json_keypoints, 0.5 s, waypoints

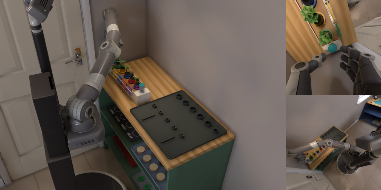R 419 652 184, 2 4 -100, -95 32 -1, 44, tips 0 -34 176, 30 29 178, 0 34 178, -30 33 178. Base. Camera -48 -1231 1309, 27 73 -62, 94 -35 0
{"arm": {"points": [416.3, 648.1, 303.7, 449.5, 642.3, 184.2, 388.6, 662.5, 183.5], "thumb": [0.0, -33.7, 175.7], "index": [30.3, 29.0, 178.0], "middle": [0.0, 33.8, 178.0], "ring": [-30.3, 33.4, 177.8]}, "base": [0.0, 0.0, 0.000]}

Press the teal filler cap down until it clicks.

{"arm": {"points": [364.7, 621.2, 338.6, 399.0, 610.4, 218.8, 332.1, 632.7, 218.4], "thumb": [0.0, -38.2, 175.6], "index": [30.3, 35.8, 178.7], "middle": [0.0, 35.8, 178.0], "ring": [-30.3, 35.5, 177.7]}, "base": [0.1, 0.0, 0.000]}
